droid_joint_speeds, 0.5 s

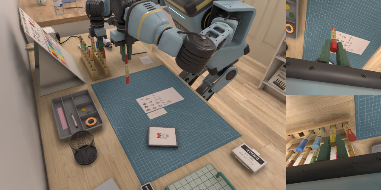R joints 116 18 -79 82 84 -99 54, 563 -69 149, 0 0 -100, -15 99 0, 15. L joints 124 43 -77 106 -83 104 -12, 489 199 227, 0 0 -100, -97 -23 0, 15. Torso joints 361. Base. Camera 661 920 652, -25 -72 -65, -95 32 1

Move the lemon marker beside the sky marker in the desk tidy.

[-0.01, 0.00, 0.00, 0.00, -0.01, 0.01, 0.00, 0.74, 0.00, 0.00, 0.00, 0.00, 0.00, 0.00, 0.00, 1.00, 0.000, 0.000, 0.000, 0.000]
